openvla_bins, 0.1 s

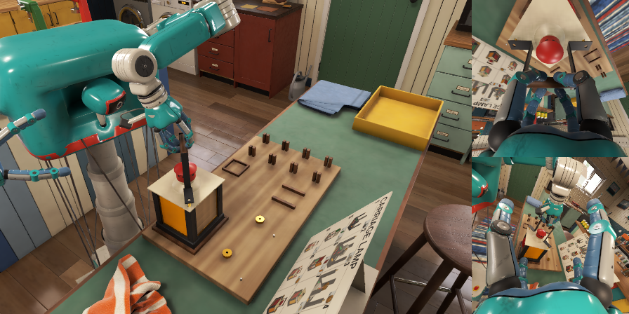R -345 -21 609, 71 -36 61, 66 64 -40, 126, tips 0 -73 123, 72 0 123, 0 72 123, -72 0 123. L -129 -33 806, 34 71 62, -79 -14 60, 21, tips 0 16 122, 16 0 122, 0 -18 122, -19 0 122. Camera 1628, 2 -80 -60

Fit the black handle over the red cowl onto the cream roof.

128 128 128 128 128 128 255 128 128 128 128 128 128 128 128 128 128 128 128 128 129 129 128 128 128 11 128 128 128 128 128 128 128 128 128 128 128 128
